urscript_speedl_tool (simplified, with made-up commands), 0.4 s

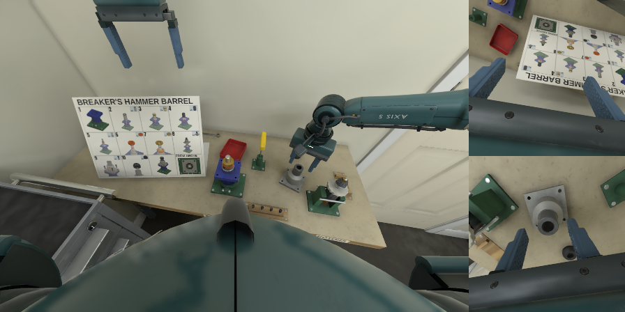R 227 431 328, 0 100 1, -84 0 55, 56. L -182 137 393, 0 100 0, -100 0 0, 110. Base. Head 0 50. Camera 545, 0 77 64, 100 0 0

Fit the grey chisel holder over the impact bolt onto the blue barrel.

right: speedl(in_tool([-0.004, 0.002, 0.068, 0.00, 0.00, 0.00]), a=5)
right: rq_move(126)
left: speedl(in_tool([0.000, 0.000, 0.000, 0.00, 0.00, 0.00]), a=5)
left: rq_move(0)
set_base([0.000, 0.000, 0.000])
set_head([0.00, 0.00])
